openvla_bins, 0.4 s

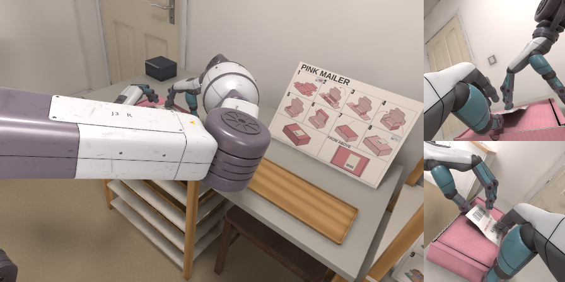R -110 -106 1053, -19 73 66, -73 -55 40, 119, tips 22 -14 152, 30 129 154, 6 130 154. L -216 -126 1020, 41 10 91, -19 98 -2, 28, tips 21 -33 153, 30 -81 154, 6 -81 154. Base. Camera 641, 9 -79 -60

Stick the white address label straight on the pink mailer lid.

128 128 128 128 128 128 255 128 128 128 128 128 128 128 128 128 129 129 127 128 124 125 60 128 129 128 128 128 128 128 128 128 128 128 128
